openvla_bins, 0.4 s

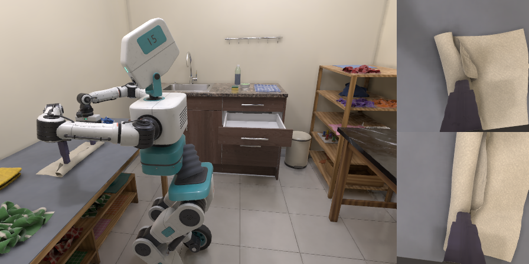R -616 61 1387, 3 94 35, -99 -3 16, 0. L -650 143 1174, 3 94 35, -99 -3 17, 0. Base. Camera 1351, -2 -94 -35

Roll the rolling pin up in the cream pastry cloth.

117 128 130 128 128 128 0 117 128 130 128 128 128 1 128 128 128
